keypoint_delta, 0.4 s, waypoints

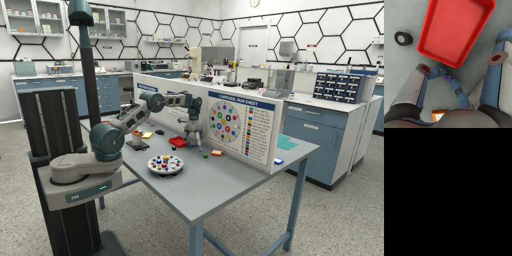R 16 536 1242, 0 100 0, 94 0 33, 21, tips 0 -20 157, 124 0 138, 0 20 158, -124 0 138. Base. Camera 1407, 1 33 94, 100 -2 0

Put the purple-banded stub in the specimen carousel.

R500500500520500507481500493t500506499i500500501m500492498r501500500 B500500500
